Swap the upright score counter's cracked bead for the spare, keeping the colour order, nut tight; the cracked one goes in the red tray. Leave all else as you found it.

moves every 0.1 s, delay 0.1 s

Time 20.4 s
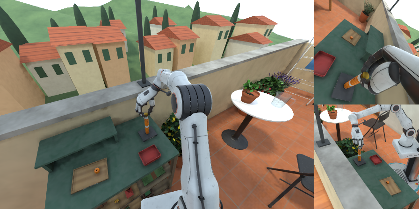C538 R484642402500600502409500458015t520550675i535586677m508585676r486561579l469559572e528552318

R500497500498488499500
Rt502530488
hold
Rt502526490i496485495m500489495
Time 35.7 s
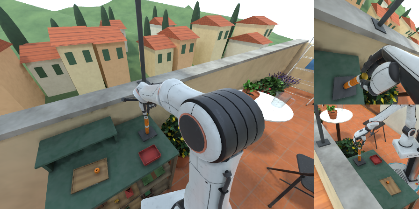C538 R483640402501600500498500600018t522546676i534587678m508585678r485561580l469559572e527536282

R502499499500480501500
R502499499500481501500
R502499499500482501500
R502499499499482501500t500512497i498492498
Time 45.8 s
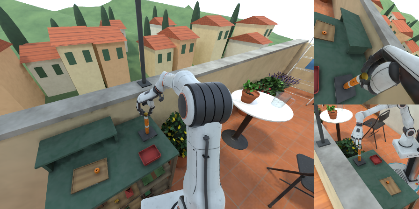C538 R483640402501600501400501509018t522546676i534586678m508585678r486561579l469559572e530544306

R501499500498452500500
R501499500498462500500
R501499500497481500500t500512497i498490497
hold
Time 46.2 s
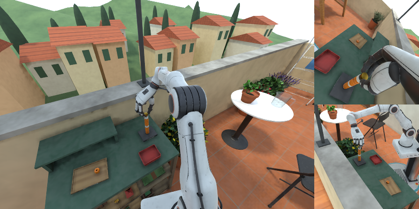C538 R483640402499600502416501445018t521547676i534587678m508585678r486561579l469559572e526557323

R501499500499500499500
hold
hold
R501499499499501500500t500507498i499494498m500497499
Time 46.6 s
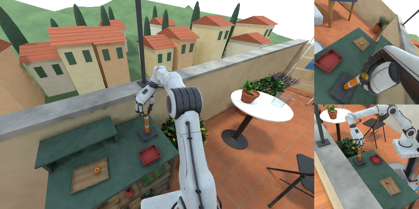C538 R483640402500600500419500442018t521546676i534586678m508585678r486561579l469559572e525559325

R501499499499502500500t500501500i500499500m500499500
R501499499500502500500t500499500i500501500m500501500
Rt500499500i500502500m500502500
Rt500498500i500502500m500502500
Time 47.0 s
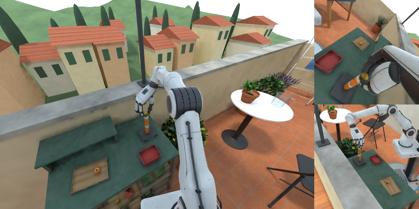C538 R483640402500600500417500444020t521545677i535587679m508586678r486561579l469559572e525558325

R501499499500503500500t500498500i500503500m500503500
R501499499500519500500t500493500i499507500m500508500r500499502l500499502
R502498499500537500500t501494500m500507500r500497509l501497508
R502498498501546500500r500499507l500499506
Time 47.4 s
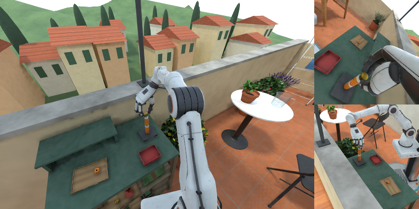C538 R483640402501600499411501454028t521542677i534592678m508591678r486561580l469559572e526556322

R502498498501548500500i500501500r500499504l500499503
R501498498502546501500r500498505l501498504
R501498498503543501500l502498505
R501498497502539500500r500498504l501499505
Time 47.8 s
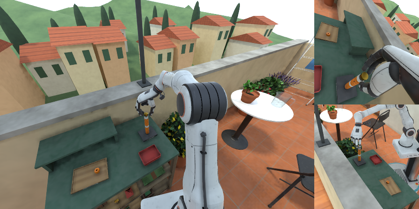C538 R484640402501600498402501521037t521538677i534596678m508595678r486558588l469556579e530543305

R501498498502533500500r500500503
R500498499502527500500
R500499498502524499500
R500499498502522499500
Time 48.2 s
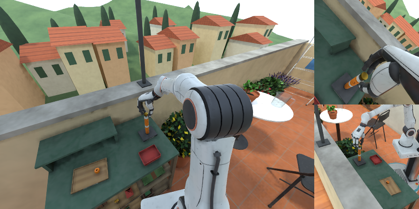C538 R484640402499600498425501566037t521538677i534596678m508595678r486557593l470555584e530538291

R500498498501522499500
R500498498501520499500
R500499499501519499500
R500499499501518499500
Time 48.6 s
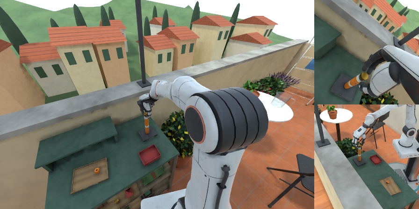C538 R484640402499600499451501587037t521538677i534596678m508595678r486557593l470555584e530536284

R500499499501518499500
R500499499501518499500
R500499498500519499500
R500499498500520499500
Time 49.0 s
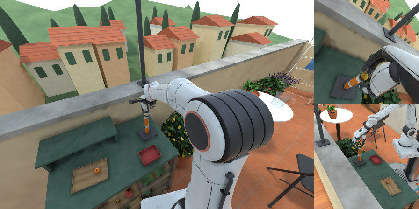C538 R483640402499600500477500597037t521538677i534596678m509595678r486557593l470555584e529535282

R500499499500521499500
R500499500500522499500
R500499500500523498500
R500499500500529498500
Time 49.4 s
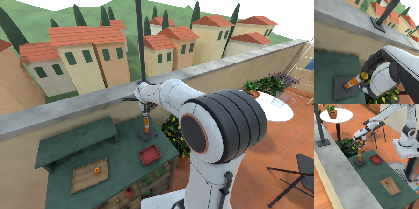C538 R483640401498600499508501600037t521538677i534596678m508595678r486557593l470555584e527536282

R500500499500539498500
R499500500500546498500
R499500500500548498500
R499500500499548498500
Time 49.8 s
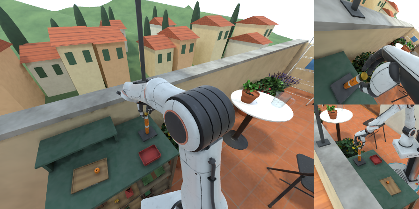C538 R483639402499600500560501580037t521538677i534596678m508595678r486557593l470555584e520539290

R499500500499548499500
R500500500499548499500
R500500500498548499500
R500501500498547499500t500501500i500498500m500499500
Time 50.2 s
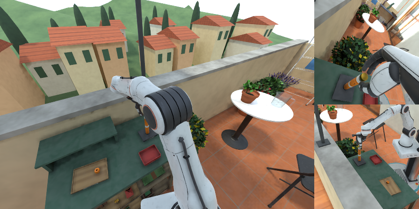C538 R483639402499600502598501520037t521538677i534596678m508595678r486557593l470555584e508549306

R501501500499544499500t500506500i500492500m500494500
R501501499499539500500t500512500i500488500m500488500
R501501499499536500500t500503499i500497499m500498499
R501501500499526500500t500508498i499496498m500497498r500501497l501501498
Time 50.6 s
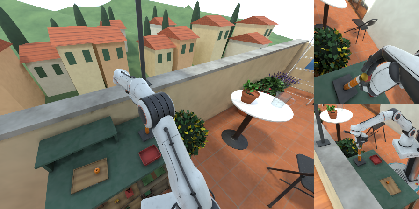C538 R483639402500600501590500456024t522543677i534588679m509589678r486557593l470555584e502563322

R501501500499511501500t502513496i499495498m500497498r500500496l501501496
Rt502514496i499493498m500494498r500500496
Rr500500496l501501496
Rt501513497r500500496l501501497
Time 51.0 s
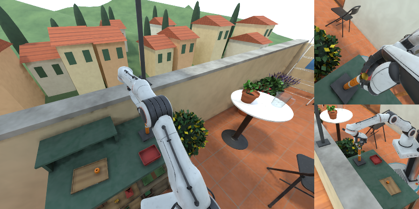C538 R483639402500600501577500437019t521546676i534587678m509587677r486557590l470556581e502570327

Rr500501496l501501497
R502499498500489500500r500501496l500501497
R502500498500474500500r500501496l500501497
R501500498500465500500
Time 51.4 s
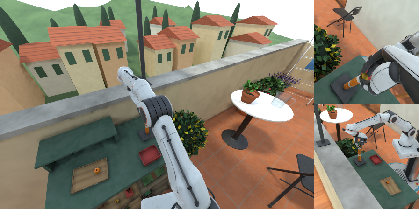C538 R483640402500600500581500442019t521546676i534586677m509586676r486558585l470558577e502568326

R501499498500460500500r499501497l500501497
R502499498500456500500
R502499497501453500500
R503499497501452500500r500502499
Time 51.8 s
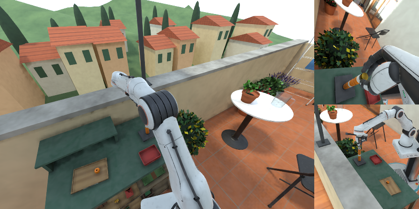C538 R483639402500600499600500496019t521546676i534586677m509586676r486558581l469559573e505555313

R503500498501452501500
R503500498501451501500
R503499498501451501500m500497499r499502499l500500499
R503500498501452501500
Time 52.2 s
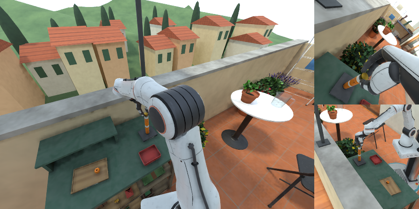C538 R483639402500600499577501564019t522546676i534586677m509586676r486560580l469559573e515542296

R503500498501452501500
R503500498501461501500
R503500499501472501500
R502500499501477502500
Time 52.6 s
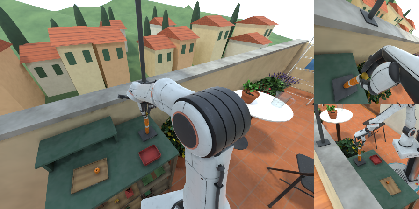C538 R483639402501600499520501598019t522547676i534587678m509586677r485561579l469559572e525536284

R502500499501478502500
R503500499501479501500
R502500500501480501500
R502500500500481501500
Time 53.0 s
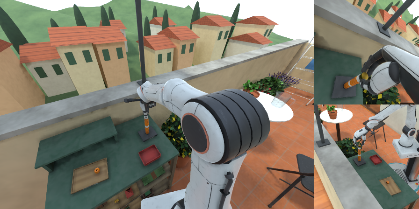C538 R483639401501600499486501599019t522547676i534587678m509587677r485561579l469559572e529535282

R502499500500482501500
R502500500500482501500t499512496i498492498
R502500500500481501500
R502500500500481501500
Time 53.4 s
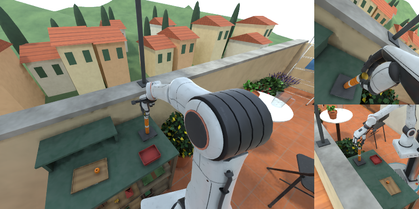C538 R483639402501600500459501591019t522547676i534588678m509587677r485561579l469559572e530536283

R502500500500479501500
R502499500500478501500
R502499501500477502500
R501499501500476502500
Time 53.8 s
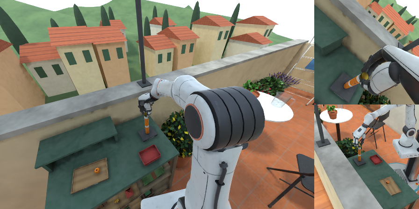C538 R483639402501600500433501575019t522547676i534588678m509587677r485561579l469559572e530537287

R501499501499472501500
R501499501499466500500
R501499501499461501500
R501499501499457501500
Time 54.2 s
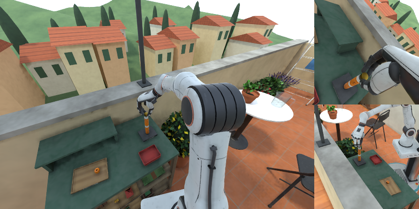C538 R483639402501600500408501540019t522547676i534587678m509587677r485561579l469559572e530540298

R500499501499454501500
R500499501499453501500
R500499500498452500500t499511497
R500499500498461500500
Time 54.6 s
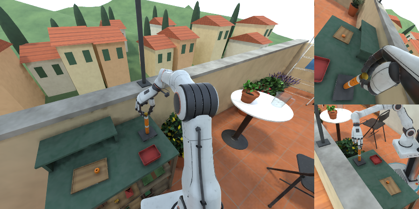C538 R483639402500600502404500474019t522547676i534588678m509587677r485561579l469559572e528550316

R500499500498481500500
R500499500
hold
hold
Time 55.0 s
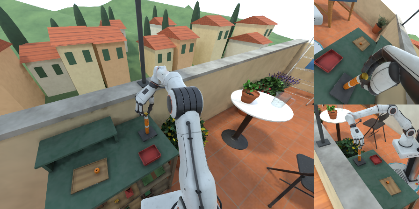C538 R483639402500600500418500442019t521547676i534587678m509587677r485561579l469559572e525558325

R500499499500501500500t500506498i499496499m500498499
R500499499500502500500t500501500i500499500m500499500
Rt500499500i500501500m500501500
Rt500499500i500502500m500502500
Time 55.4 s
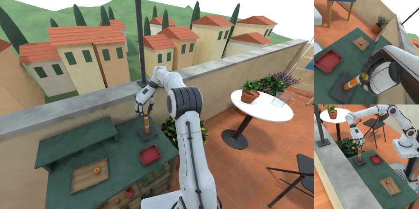C538 R483639402500600500418500443020t521546676i534588678m509587677r485561579l469559572e525558325

Rt500498500i500503500m500503500
R501499499500503500500t500498500i500503500m500503500
R501499499500520500500t500494500i500505500m500505500r500499502l500499502
R502499499500537499500m500504501r500497508l501497508
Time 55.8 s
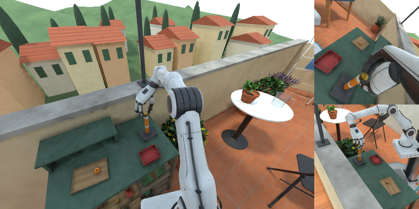C538 R483639402500600499416500445026t521544676i534591678m509590677r485561579l469559572e525558325

R502498498501546500500m500503501r500498505l501499506
R502498498502548500500m500502501r500498509l501499503
R502498497502546500500r500498507l501498504
R501498497502542501500l501498504
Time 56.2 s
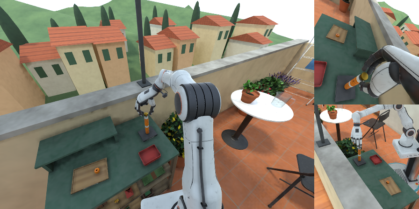C538 R483640402501600498400501505035t521539676i534595678m509594678r485559587l469557578e529546309

R501498498502539500500r500500503l501498504
R501498498502534500500l501500503
R501498498502528500500r500500501
R501499498502523499500
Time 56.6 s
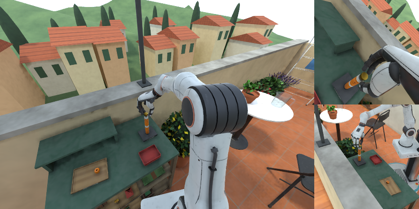C538 R484639402500600498419501559035t521538676i534595678m509595678r486557593l470554583e531538293

R500499498502522499500
R500499498501522499500
R500498498501521499500
R500499499501519499500
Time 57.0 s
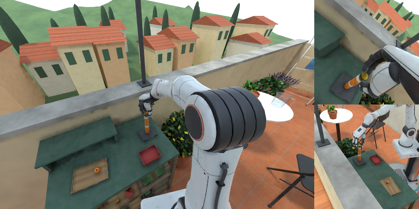C538 R484639402499600499445501583035t521538676i534595678m509595678r486557594l470555584e530536285

R500499499501518499500
R501499498501518499500
R500499498501519499500
R500499499500519499500
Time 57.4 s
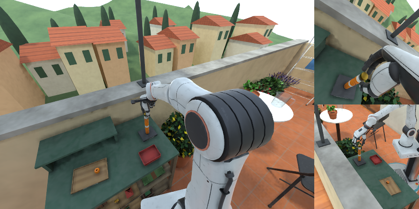C538 R484639401499600499470500596035t521538676i534595678m509595678r486557594l470555584e530535282

R500500499500520499500
R500499499500522498500
R500499499500523498500
R500499500500523499500
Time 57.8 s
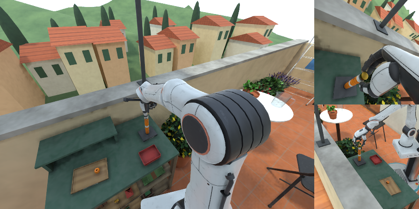C538 R483639401499600499501501600035t521538676i534595678m509595678r486557594l470555584e528535282

R501500500500529499500
R501499500500539498500
R500499500500546498500
R499500500500548498500
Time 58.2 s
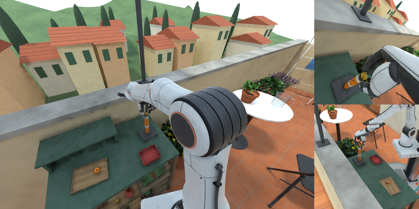C538 R483639401498600500546501589035t521538676i534595678m509595678r486557594l470555584e523537287

R499500500499549498500
R499500499498548498500
R500500499498548499500
R500501500499548499500
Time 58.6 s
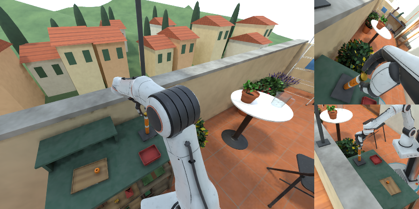C538 R483638402499600501593500536035t521538676i534595678m509595678r486557594l470555584e510546302

R501501500499547499500i500499500m500498500
R501501500498543499500t501505501i500493500m500493500
R501501500498538500500t501511501i500488500m500488500
R501501500499536500500i500494500m500494500
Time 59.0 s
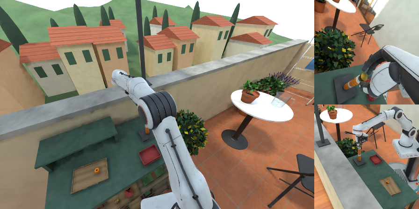C538 R483638402500600501595500468032t521539676i534593678m509593678r486557594l470555584e503560319

R501501499499525500500t500505500i500495500m500495500
R501501499499510501500t501505498i499497499m500498499
R502501499499502501500t502509496i499494498m500494497r500501496l500501497
Rt502515495i498491497m500492496r500500496l501501496
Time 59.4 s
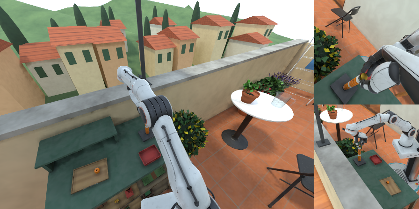C538 R483638402501600501577500437020t521545677i534587679m509586679r486557594l470555584e502570327

Rr500500496
Rt502515496r500500496l501501496
R501499499500489500500r500500496
R501500498500475500500r500501496l501501497
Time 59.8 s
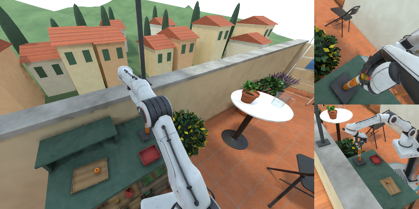C538 R483639402500600500577500436018t521546676i534586678m509585678r486557589l470556580e502570328

R501499498500466501500m500494498r500501496l500501497
R501499498500462501500
R502499498501458500500r500501496l500501497
R502499498501455500500
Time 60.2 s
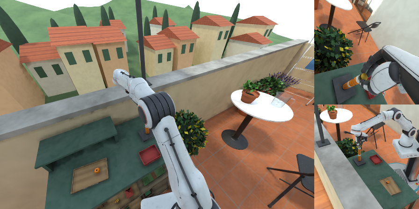C538 R483639402500600499597500477018t522545677i534586678m509584678r486558584l469558575e503559318

R502500498501453501500r500501497l500501498
R502500498501451501500
R502499498501451500500r499502498l500501499
R502500498501451500500
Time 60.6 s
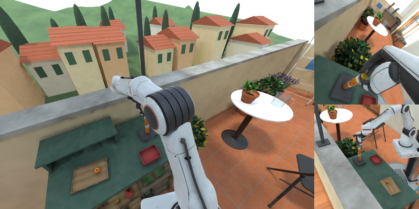C538 R483639402500600499589501546018t522545677i534586678m509584678r486559581l469559573e511545301

R502500498501452501500
R502499498501454502500
R502500498501462502500
R502500498501469501500
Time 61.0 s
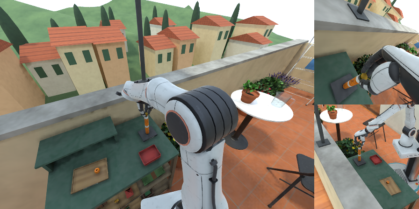C538 R483638402501600499537501593018t522546676i534586678m509585678r485560580l469559572e523537286

R502500498500473501500
R502500498500475501500
R502500499500478502500
R502500499500481502500
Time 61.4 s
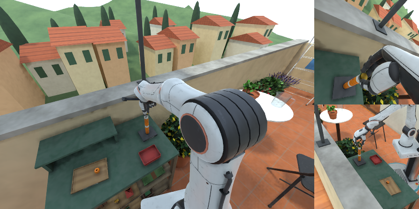C538 R483638402501600499494501600018t522546676i534586678m509585678r485560580l469559572e528535282

R502500499500482501500
R502500499500482501500
R502500499500481501500
R502500499500481501500
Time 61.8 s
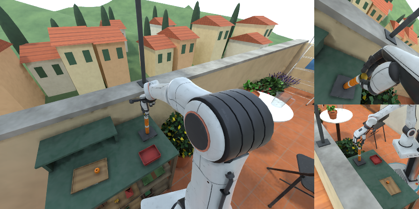C538 R483638402501600500466501594018t522546676i534587678m509585678r485560580l469559572e530535282

R502500499500480501500
R502500499500480501500
R502500499499480501500
R502500499499480501500
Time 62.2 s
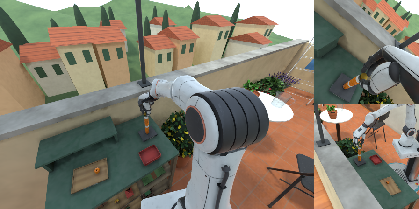C538 R483638402501600500440500580018t522546676i534587678m509585678r485560580l469559572e530536285

R501500500500476501500
R501499500500471501500
R501499500499468501500
R501500500499463501500
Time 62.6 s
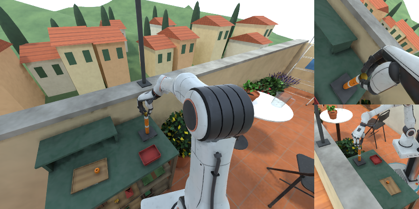C538 R483638402501600501416500554018t522546676i534587679m509585678r485560580l469559572e531538293

R501499500499458501500
R501499500498454501500
R501500500498453500500
R501499500498460500500
